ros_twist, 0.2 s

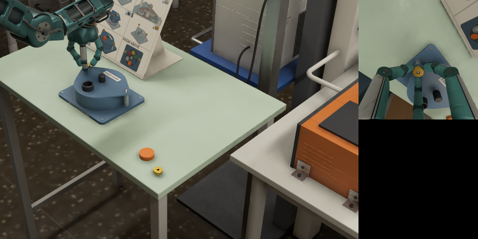R 491 257 956, 0 0 -100, 55 -84 0, 27, tips 0 -22 152, 20 11 152, -18 11 153. Base. Camera -87 -1269 1979, 41 68 -61, 86 -51 1

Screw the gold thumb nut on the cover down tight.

twist: {linear: {x: 0.001, y: 0.000, z: -0.003}, angular: {x: 0.02, y: 0.01, z: 0.79}}
gripper: {position: 0.006}
thumb: {thumb_x: 0.000, thumb_y: -0.005, thumb_z: -0.001}
index: {index_x: 0.001, index_y: 0.002, index_z: 0.001}
middle: {middle_x: 0.000, middle_y: 0.000, middle_z: 0.000}
cmd_vel: {linear: {x: 0.000, y: 0.000}, angular: {z: 0.00}}
